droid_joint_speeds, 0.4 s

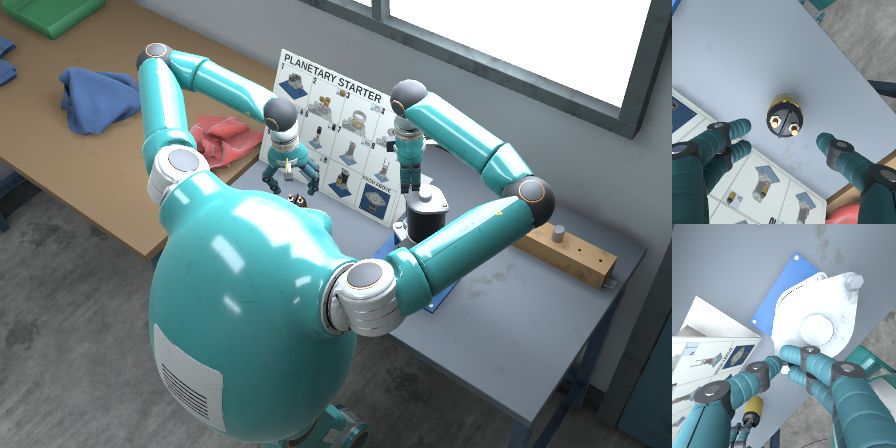R joints 98 47 -61 110 99 -100 -134, 394 -60 236, 0 0 -100, -77 -63 0, 1, tips 0 -10 145, 12 5 145, -12 10 147. L joints 84 78 -73 140 -93 81 -148, 308 210 122, 1 0 -100, -65 76 0, 62, tips 0 40 146, 12 -39 147, -12 -39 147. Torso joints 468. Base. Camera -500 -706 1465, 45 44 -78, 63 -77 -8

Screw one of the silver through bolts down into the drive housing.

[0.13, 0.07, -0.12, 0.07, 0.08, 0.11, 2.25, 1.00, 0.000, 0.006, -0.005, 0.000, -0.003, -0.002, 0.000, -0.003, 0.000, 0.02, 0.02, 0.02, 0.02, 0.01, 0.01, 0.01, 0.50, 0.000, 0.000, 0.000, 0.000, 0.000, 0.000, 0.000, 0.000, 0.000, -0.005, 0.000, 0.000, 0.000]
